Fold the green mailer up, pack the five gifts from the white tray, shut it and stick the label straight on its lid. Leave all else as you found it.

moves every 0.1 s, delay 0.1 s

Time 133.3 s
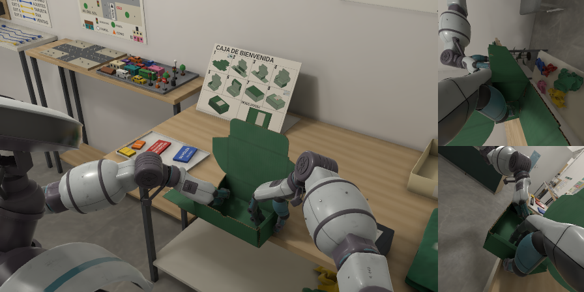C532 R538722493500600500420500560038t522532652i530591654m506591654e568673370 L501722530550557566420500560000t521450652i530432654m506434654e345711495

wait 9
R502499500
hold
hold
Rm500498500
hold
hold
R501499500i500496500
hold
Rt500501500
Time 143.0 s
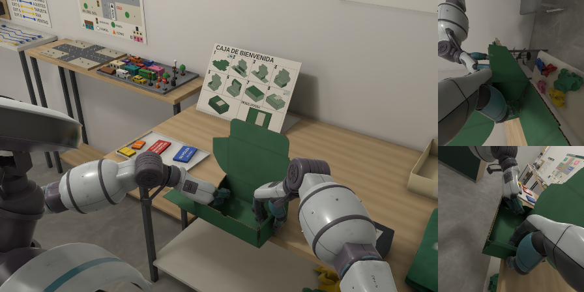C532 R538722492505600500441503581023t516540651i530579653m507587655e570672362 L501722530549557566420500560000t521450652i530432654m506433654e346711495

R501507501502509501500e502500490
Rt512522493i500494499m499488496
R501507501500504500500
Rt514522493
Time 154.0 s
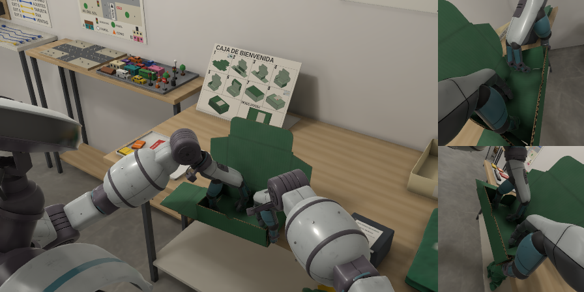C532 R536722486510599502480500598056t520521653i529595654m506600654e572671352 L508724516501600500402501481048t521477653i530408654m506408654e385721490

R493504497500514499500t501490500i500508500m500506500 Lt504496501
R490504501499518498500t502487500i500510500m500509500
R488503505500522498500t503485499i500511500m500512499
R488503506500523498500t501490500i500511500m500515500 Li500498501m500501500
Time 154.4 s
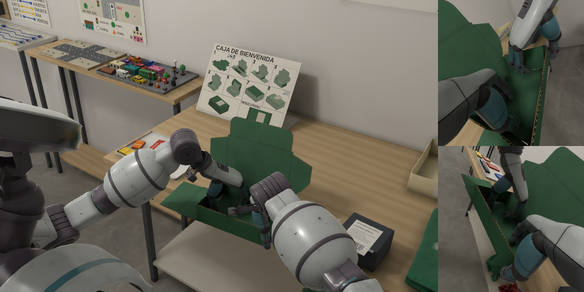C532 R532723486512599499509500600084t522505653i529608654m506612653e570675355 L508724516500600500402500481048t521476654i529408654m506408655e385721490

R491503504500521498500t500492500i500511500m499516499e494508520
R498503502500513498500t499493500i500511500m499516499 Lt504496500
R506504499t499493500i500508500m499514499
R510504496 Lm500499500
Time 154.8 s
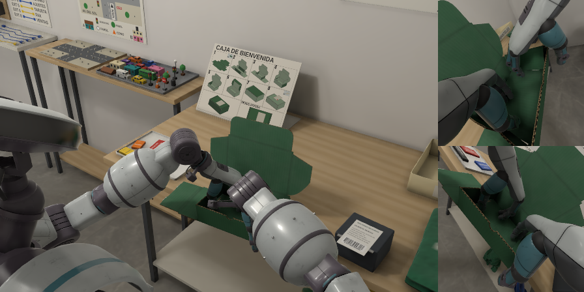C532 R531724486514599497524500597110t521496653i530620654m506632653e569677359 L508724516501600500402501481047t521476654i530408655m506409655e385721490

R510503496m499504500 Li500499500
R510501497m499499501 Lt504496499
R511501497m498496501
R512500496m497493501
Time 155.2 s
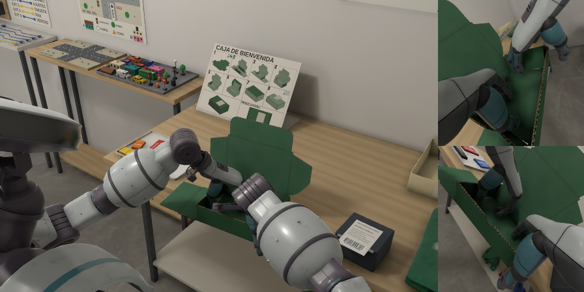C532 R534724484514599497523500597113t521495653i530621654m509634653e570676356 L508724516501600500402501481048t522475653i530407655m506408654e384721490

R511501496m496491502
R509501497m495489502 Li500502500
Rm495488502 Lt502500501
R504502500499503500500m494488501 Lt501501501i500504500
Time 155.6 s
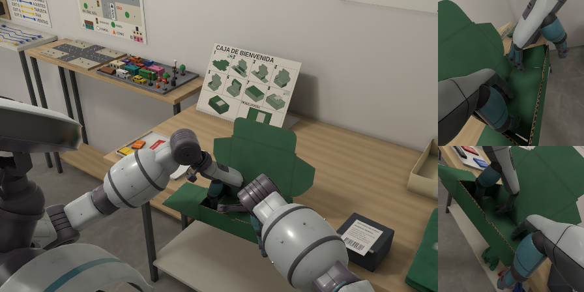C532 R536723483514599498522499597111t521495653i530621654m509631654e570676354 L509724516501600500402501481046t524472653i531405655m506408654e385721490

R504502500m494487501 Lt500502501i499504500
Rm494486501 Lt499503501i499505500
Rm494485501
R505502499499505500500m494485501 L498512502t498504501i499505499
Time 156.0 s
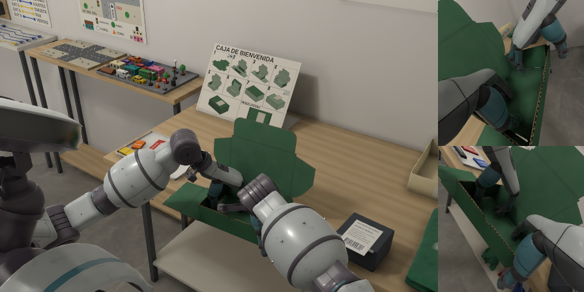C532 R536723483514599497522499597109t521495653i530621654m507628654e570676354 L509724516501600499402501481045t524472653i531406655m506408654e385721489

R506502499499507500500m494485501 Li499505499
R506502500500508499500 L497512503t497506501
R507502500499508499500 L497512503t495507501i499503500
R507502500499509500500 L496512503t494509501m500501500
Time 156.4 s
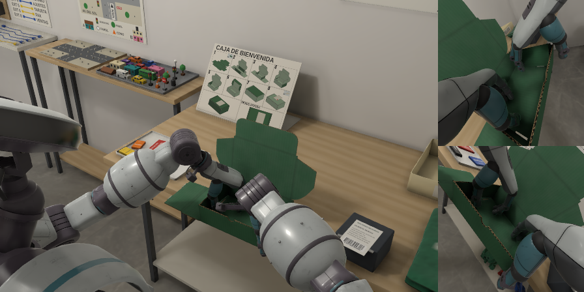C532 R536723483514599497528499596106t521495653i530621654m507621655e570676355 L508724516501600499402501481041t526470653i530411654m506408654e384721490

R508502500499509500500m493492500 L496512503t493510501i499501500
R509502499499509499500 L496512503t492511501i499500500
R509502499499509499500m493494500 L496512503t492512501
Rm493496500 L496512503t492513501i500499500
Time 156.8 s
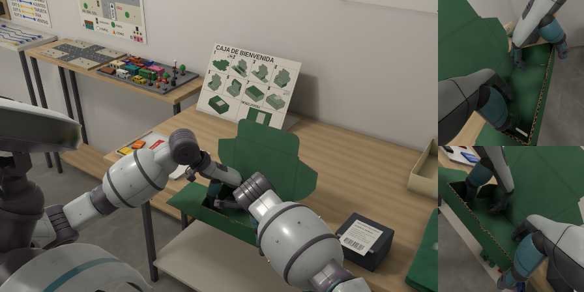C532 R536723484513599496535499594105t521495653i530621654m507619655e569677357 L508724516501600499402501481043t523472653i529410654m506408654e384721490

R508502499499506499500m492497500 Lt492513500
Rm492498500 Lt492513500m499501501
Rm491499500 Lt493512500
Rm491500499 Lt495510500i500501500
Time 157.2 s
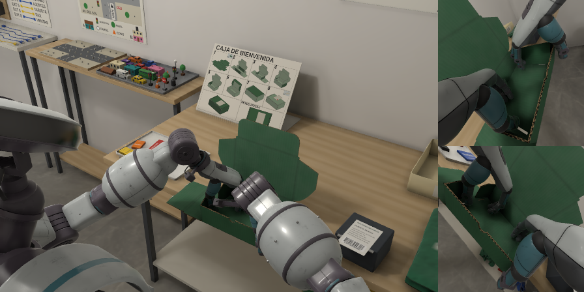C532 R536723484513599496536499593105t521495653i530621654m507619655e569677357 L507724517501600500402501481048t520477653i529409654m506409654e384721490

Rm491501499
Lt496509500
Rm492501500 Lt497507500i501500500
Rm492501500 Lt500502500i500501500
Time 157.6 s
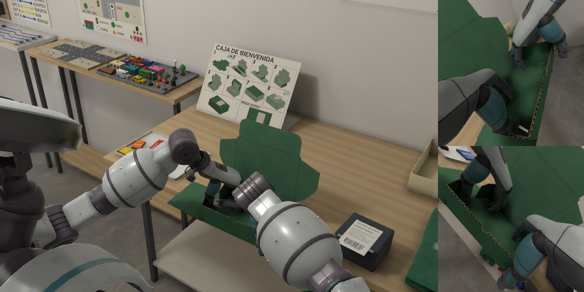C532 R537723483513599495536500593106t521495653i530621654m504621654e569677357 L507724517501600500402501481051t519480653i530409654m505409655e384721490

Rm494502500 Lt502494500i500503500m501501500
R503501500500504500500m495502500 L499513502t503490499i500505499m501502499
R500501501500505500500e499499504 L499514501t503489499i500506499
R497501502500506501500m496502500e499500506 L499515501t502491499
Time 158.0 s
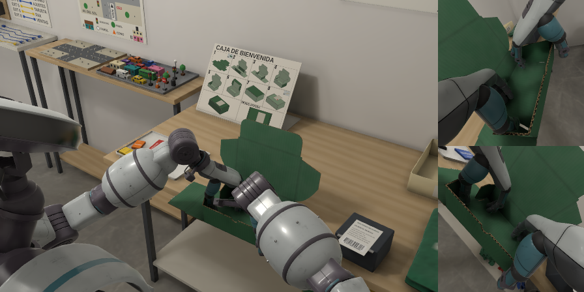C532 R536723483512599495538500592107t521495653i530621654m503623654e569677357 L507724517501600500402501481049t520478653i530408654m506410654e383721490

R495502502500506501500 L500517501i500505500
R494503502501505501500m497500500 Lm500501500
R494503502501504502500 Lt502496500i500504500
R495505502500503502500m499497500 Lt501496500i500503500
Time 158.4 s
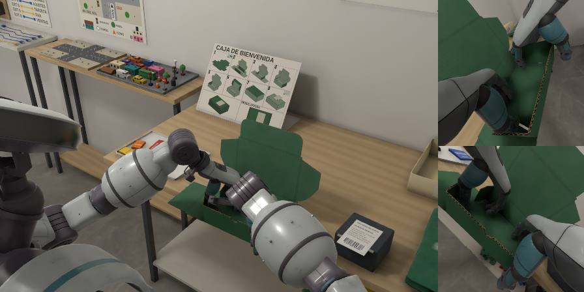C532 R533723484510599496544499590108t521495653i530621654m499626654e568679359 L507724517501600500402501480045t520476652i530409654m506411654e383721490

R497507502500502502500m501497500 Lt501498500i500502500
R501507501m502497500 Li500501500m500499500
R505504499m502498500 Lt501499500
R508502498m502499500 Lt501500501m500499501
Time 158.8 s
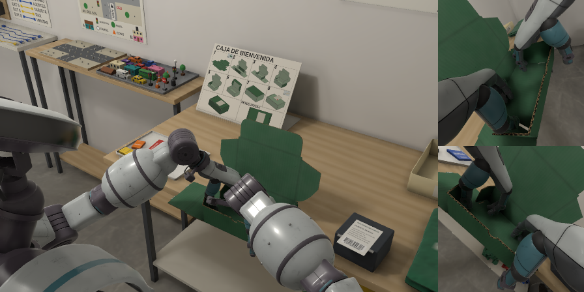C532 R532725483509600496545499589107t521495653i530621654m502623654e568680359 L507724517501600500402501480046t520476652i530409654m506411654e383721490

R508502497m503499500
R508501498m503499500 Lt501499500
R507501498m503499500 Lt501499500
R507501498 Lt501500500
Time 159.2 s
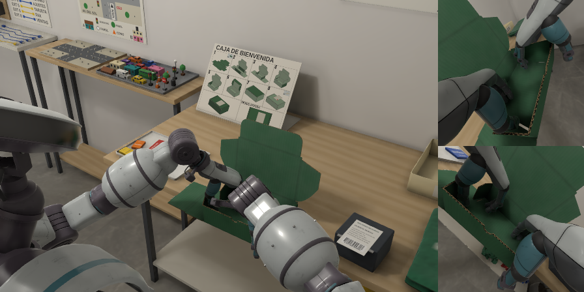C532 R535725482508600496545500589107t521495653i530621654m507623654e569679356 L507724517501600500402501480046t520476652i530410654m506411654e383721490

R507501498 Lt501500501
R507501498m498499501
R507500498
R507500498 L499517501
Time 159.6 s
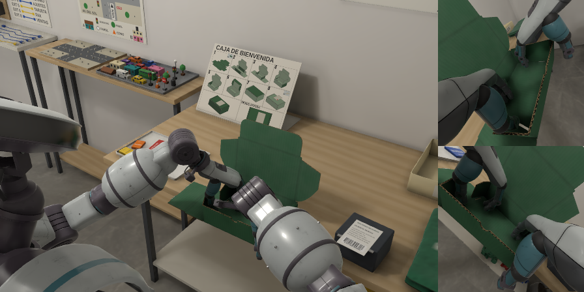C532 R537724480508600496544500590107t521495653i530621654m509624655e569679354 L507724517501600500402501480046t520476653i530409654m506410654e383721490

R507500498m496499500
R507500499 Li500500501
hold
Rm495499499 Lt501501500
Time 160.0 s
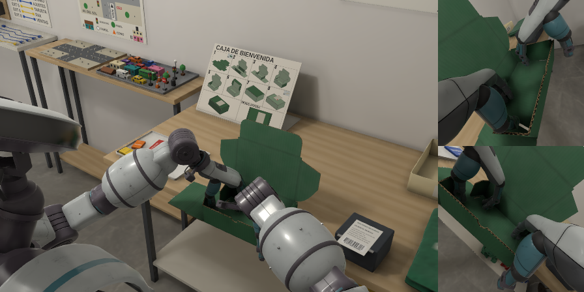C532 R538724480508600496544500590107t521495653i530621654m509624655e569678353 L507724517501600500402501481046t520476653i530409655m506410655e383721490

hold
Rm494499499 Lm499499500
R504500501m493498499
hold
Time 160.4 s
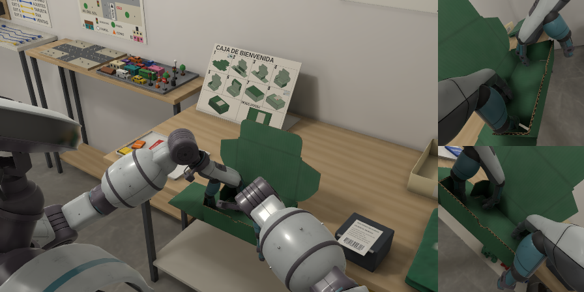C532 R537725480508600496543500590107t521495653i530621654m507624654e569678353 L507724517502600500402502481046t520476652i530409655m506410654e383721490

R503499501m493498500
R500498503501501499500 L499515501
R495496505501500499500m494498500e500497506 L499513501
R492495506500500499500 L499511501
R491495505500500499500 L500510500
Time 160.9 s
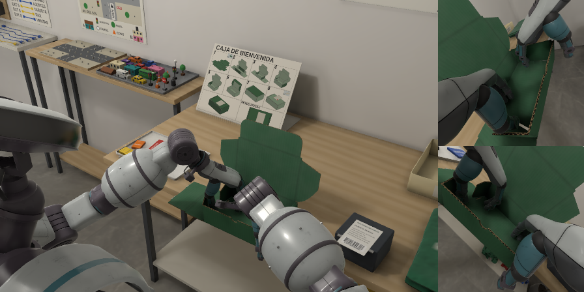C532 R535723481508600496542500591107t521495653i530621654m502623654e569678355 L507724517501600500402501481046t520476652i530410655m505410654e383721490

R494498503500500500500 L500509500t501501501
R498500502m498500500
Rm499500500
Li500499500
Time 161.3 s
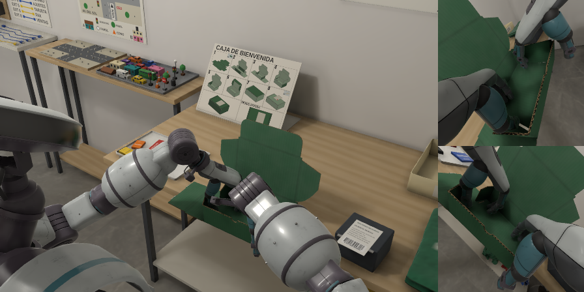C532 R533722482508600496542500591107t521495653i530621654m501623654e569678356 L507724517501600500402501481046t520476653i530410655m505410654e383721490

Rm501501500
hold
R501502501m502501500
R501502501500500500500m502501500
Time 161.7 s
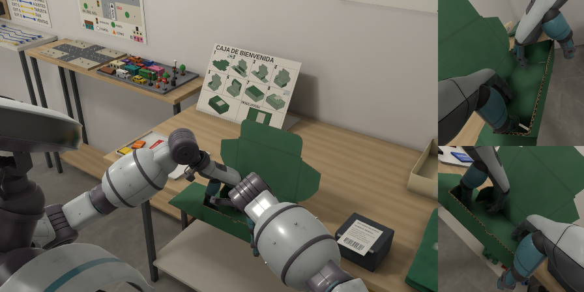C532 R533722482508600496542500591107t521495653i530621654m502623654e569678356 L507724517501600500402501481046t520476653i530409654m505409654e383721490

Rm503501500
R501502501m503501500
Rm503500500
hold
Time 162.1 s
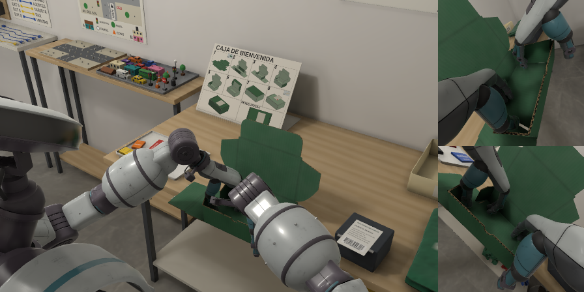C532 R534723482509600496542500591107t521495653i530621654m506624654e569678356 L507724517501600500402501481046t520476653i530409654m505409654e383721490

hold
Rm500500501
L500507500
Rm499500501 L502501498
L506496494500499501500
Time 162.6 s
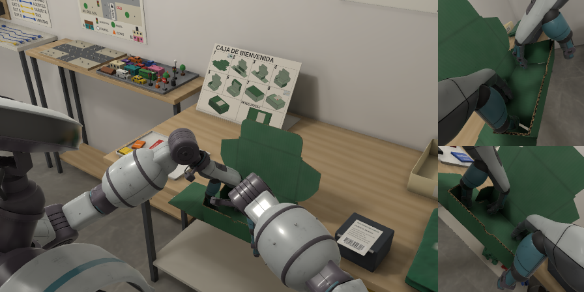C532 R534723482509600496542500591108t521495653i530621654m507624655e569678356 L507724517500600500402500481047t520476653i530409655m505409654e384721490

L512495488500498500500t501500500i500501500m500501500
L516496485500498500500i500499500m500499500
Rm499499499 L514502486500498500500
R501501500500501500500 L510507491
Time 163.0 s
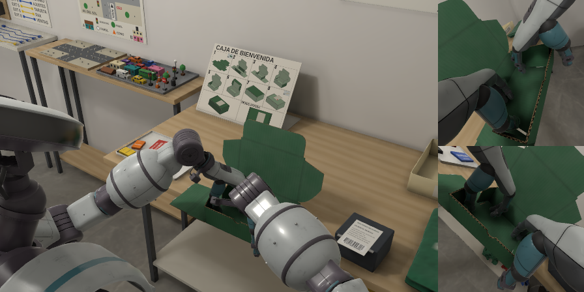C532 R534723482508600496542500591108t521495653i530621654m507625655e569678356 L512723512500600500402500478047t521476653i530409655m505409654e389721488

R503502498500503500500m499499499 L505514496
R505502497500504500500 L501515499
R507502496m499499500 L500516500t501498500
R508502497 L500516500m501499500
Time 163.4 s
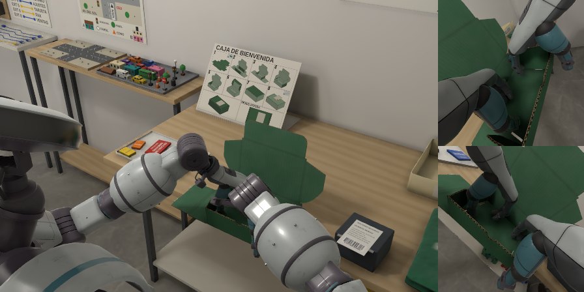C532 R534723481508600496545500589108t521495653i530621654m507625654e569678355 L514724510501600500403501477048t521477653i530409654m505409654e389722487

R509501497
R509501496m497498500 Lt501497500i500498501m501499501
R510500496m496497500 Lm500498501
R511500496m495497501
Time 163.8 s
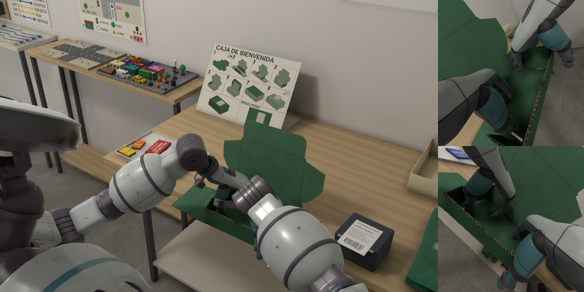C532 R536723479508600496544500590108t521495653i530621654m509626654e569678352 L514724510502600500403502477048t521477653i530409654m506409654e389722487

R509502498m494496501 Lm500499501
R507503500m494496501 Li499499500
R505504501m493495500
R505506501 Lt501499501
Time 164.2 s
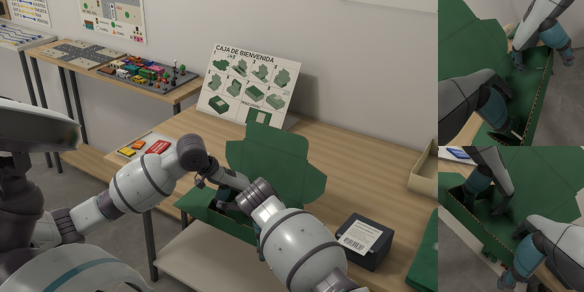C532 R537724478508600497543500590108t521495653i530621654m510625655e570678351 L514724510502600500402502478048t521475653i530407655m506407654e389722487

R505507500m493495500 Li499501500m500501501
R505507500m492496500 Lt501500501i499501500
Rm492496501
Rm492496501 Li499501500m499502500
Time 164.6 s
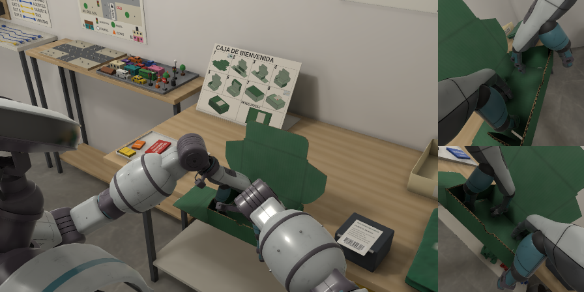C532 R537724479509600497543499590107t521495653i530621654m507624654e569678351 L514724510501600500402501478047t522474653i529407655m506407655e390722488

hold
Rm493496501 Lt501501500i500502500
Lm499502500
R507502499 Lt500502500
R507500499
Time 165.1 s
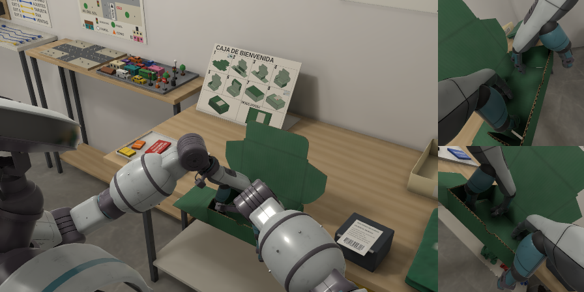C532 R537724479509600498542498591107t521495653i530621654m506624655e569678351 L514724510501600500402501478047t522475653i529408655m505408654e389722487

R508500499
R509499498499505500500e502495500 Lm500501501
R511499497 Lt500502501
R512500497 Li500502500
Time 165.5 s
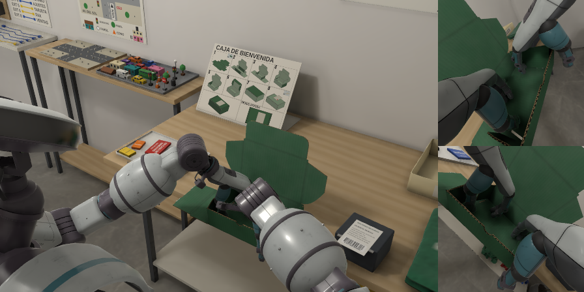C532 R538724478508600497543500590107t521495653i530621654m506623655e570677351 L514724510502600500402502478046t523474653i530408655m505409654e389723487

R512500496m493497499 Lm500500501
R512500496
R512499496m493498499 Lt496506501
R512499497m493499499 Lt495508501m500499501
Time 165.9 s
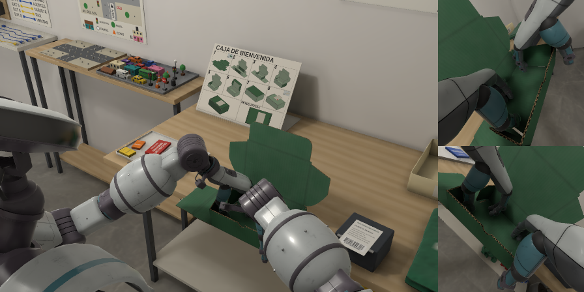C532 R539724477507600496543500590106t521495653i530621654m506622655e570676349 L515724510502600500403502478043t525472653i530408655m506409654e389723487

R512499497 Li500502500
R512499497m493500499 Lt494509500
Lt494510500m500499501
Rm491500499 Lt493511500
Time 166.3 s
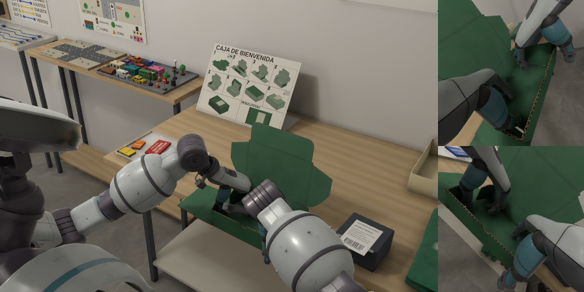C532 R541724476507600496542501591107t521495653i530621654m507623654e571676348 L515724510502600500403502478044t524473653i530408655m506409654e389723487

Lm500498501
Lt493510501
Rm490500500
Lt494510501
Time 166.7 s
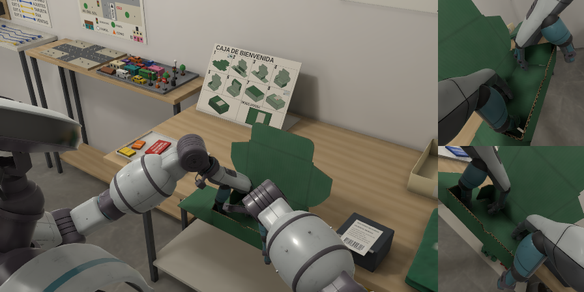C532 R541724476507600496542501591107t521495653i530621654m507623654e571676348 L515724510502600500403502477047t521476653i530408655m506409654e389723487

R506499501 L497517502i499503499
R503499503 L497518502m499498501
R501500505500506498500m490500499 L497519502t495508500
R499501506 L498520502
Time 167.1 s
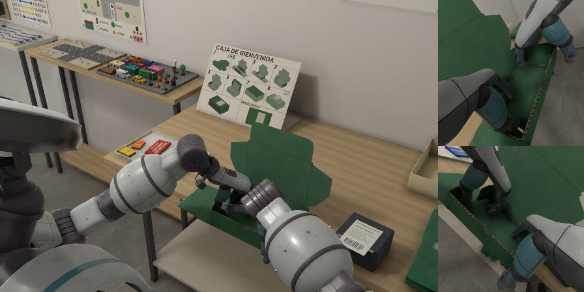C532 R540724477507600496544501590107t521495653i530621654m504623655e570677349 L515724510502600500403502477048t520477653i529410654m506408654e390723487

R498501506501506499500 Lt496507500i500501500
R497501506501505499500m494502500 L497520502
R500501504m494502500 Lt497505500i500500501
R505501500500503499500m496502500 Li500499501m500497502
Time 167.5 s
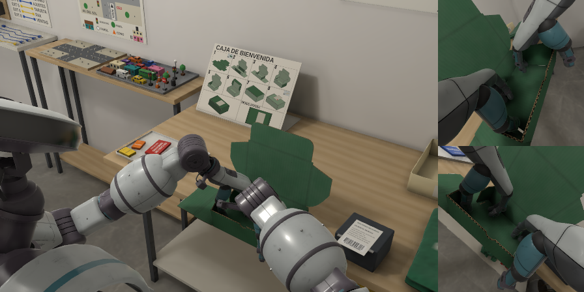C532 R538724478508600496547500588107t521495653i530621654m499622654e569678352 L515724510502600500403502477048t520478653i529410654m506409654e390723487

R509501497m498502500 Lt498505500
R511500496m499502499 Lt498505500m500497502
R511499496m499502499 Lt498505500i501499500
R512498497m499501499 Lt498504501
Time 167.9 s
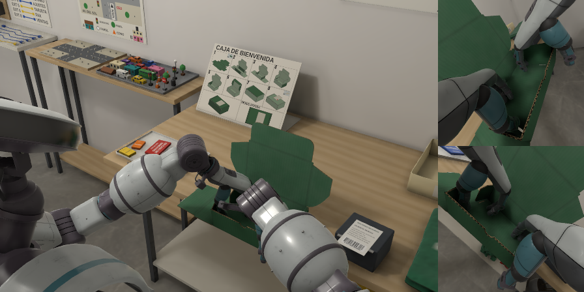C532 R540724476507600496547501589108t521495653i530621654m504625654e570678350 L514724510502600500403502478049t520477653i530409654m506408654e389723487

R513497497m499501500e503493493
R513497496m498501500 Lt498504501i500499501
R513497495 Lm499498502
R514497495m494499499 Lt498504501
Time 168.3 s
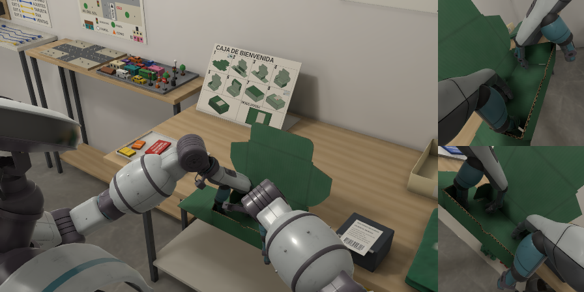C532 R541724475506600495546501589109t521495653i530621654m511626655e571676347 L514724510502600500403502478048t521476653i530409655m506408654e389723487

R515497496m493498499
R516498496m490496499 Lt499504501
R514498496m488496499 Lm499499502
R512498498m488495500 Lt498506501
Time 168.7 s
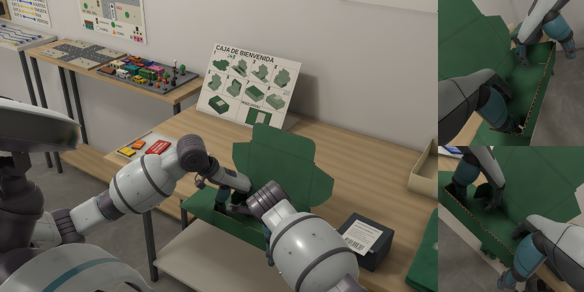C532 R544723473506600495545501589109t521495653i530621654m512627654e571675344 L515724510503600500403503478048t522474653i530406655m506406655e389723487

Rm487495500 Lm499501501
R509499500m487494500 Lt496508500i500502499
Rm489495500 Li500503499m499502501
Rm489496499 Lt496508500
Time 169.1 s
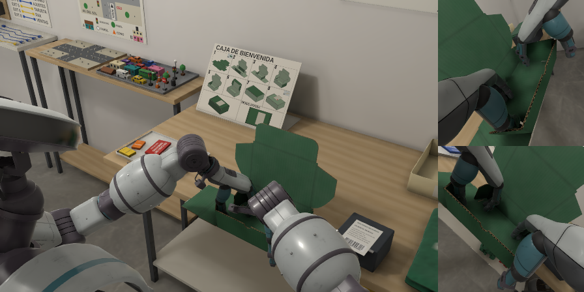C532 R544723473506600496545501589107t521495653i530621654m508624655e571675344 L515724510503600500403502478048t522474653i530407655m506406655e389723487

L497521503t496508501m499502501
Rm489496499
R507500501 Lt496508501i499502500m499503500
R505501503m489497500 L496520503t495509501
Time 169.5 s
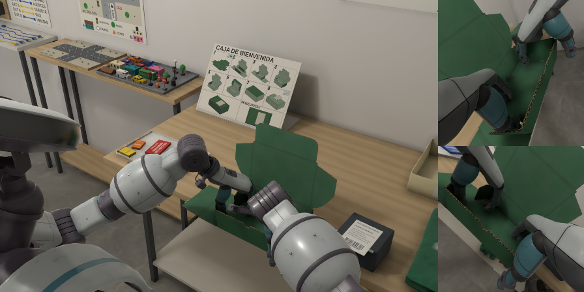C532 R544723473506600496545501589107t521495653i530621654m505623654e571675344 L515724510502600500402502478047t522475653i530408654m505407655e390723487

R503501505 L496519503m499503500
R501501506 Lm500503500
R500501506500505498500 Lt495509500
R499502505m493500499 L496519503m500503500
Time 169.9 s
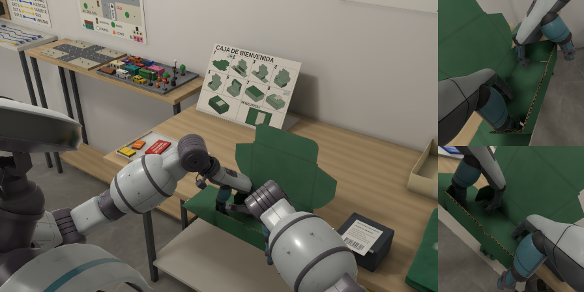C532 R543724475507600496546501589105t521495653i530621654m501620655e570676347 L515724509502600500403502478047t522475653i530409654m505407654e390723487

R499503505m496502499
R500504504m498503499 Lm500503501
R502505503
R504504500m501504500
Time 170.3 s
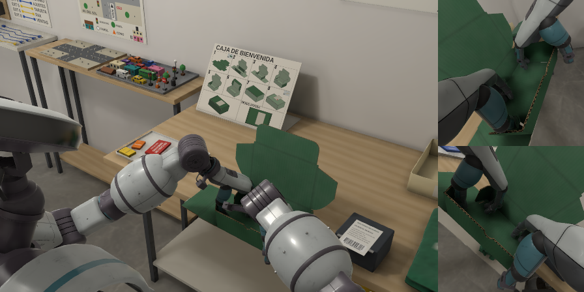C532 R542725476508600496548500588106t521495653i530621654m499621654e570678349 L515724510502600500403502478047t522476653i529409654m505407655e390722487

R507503498m502504500 Lm501504500
R508502497
R509502497m501504500 Li501500500
R508501498
